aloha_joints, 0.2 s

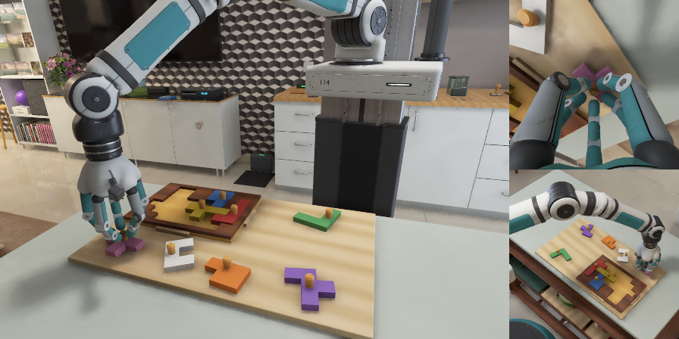R joints 23 67 59 0 53 61, 698 -268 50, 0 0 -100, 10 -99 0, 24, tips 0 -20 146, 19 -6 147, 11 16 147, -12 16 146, -19 -6 147. Torso joints 744. Camera 1006 219 376, -79 -47 -38, -50 87 -3
[0.399, 1.174, 1.032, 0.002, 0.931, 1.068, 0.15, 0.000, -0.020, 0.146, 0.019, -0.006, 0.147, 0.011, 0.016, 0.147, -0.012, 0.016, 0.146, -0.019, -0.006, 0.147, 0.744]

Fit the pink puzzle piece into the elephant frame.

[0.398, 1.191, 1.027, 0.002, 0.918, 1.068, 0.10, 0.000, -0.017, 0.146, 0.014, -0.005, 0.147, 0.008, 0.011, 0.147, -0.010, 0.013, 0.146, -0.014, -0.004, 0.147, 0.744]
